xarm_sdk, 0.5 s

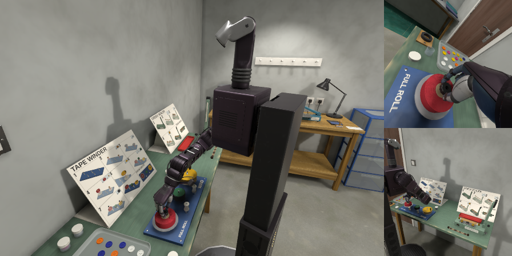R 218 233 78, -2 2 -100, 9 100 2, 7, tips 3 24 105, 23 51 105, 6 37 59, -8 34 52, -18 34 47. Base. Camera -209 622 686, 56 -74 -38, -80 -60 1
arm.set_servo_cartesian([217.8, 232.7, 78.1, 178.8, -1.0, 175.0])
arm.set_gripper_position(78)
arm.move_thumb(2.9, 24.3, 104.7)
arm.move_index(23.1, 51.2, 105.5)
arm.move_middle(5.6, 37.3, 58.7)
arm.move_ring(-7.9, 34.4, 52.0)
arm.move_little(-18.1, 34.2, 47.0)
base.move(0.0, 0.0, 0.0)

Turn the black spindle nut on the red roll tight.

arm.set_servo_cartesian([218.3, 232.7, 77.7, 178.8, -1.0, 174.9])
arm.set_gripper_position(0)
arm.move_thumb(16.5, 36.4, 100.6)
arm.move_index(15.3, 41.7, 100.5)
arm.move_ring(-7.9, 34.4, 51.7)
arm.move_little(-18.0, 34.2, 47.1)
base.move(0.2, 0.2, 0.0)
